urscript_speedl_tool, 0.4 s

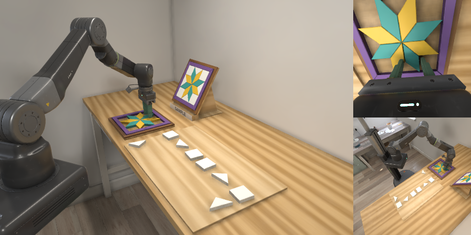R -168 548 1310, 0 100 -1, -49 0 87, 47. Base. Camera 584, -1 40 92, 100 4 0

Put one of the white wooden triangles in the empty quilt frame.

speedl(in_tool([0.002, -0.015, -0.049, -0.01, -0.02, 0.00]), a=5)
rq_move(129)
set_base([0.000, 0.000, 0.000])
